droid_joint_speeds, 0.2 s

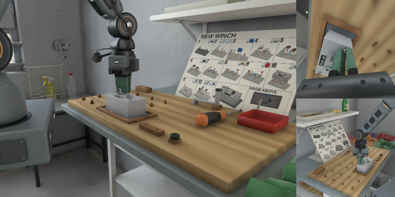R joints -14 12 129 1 39 50, 392 82 85, 0 1 -100, 59 81 0, 8. Torso joints 449. Camera 234 -589 219, 33 92 -24, 94 -34 0

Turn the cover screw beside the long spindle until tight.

[0.00, 0.00, 0.00, 0.00, 0.00, 0.00, 0.76, 0.000]
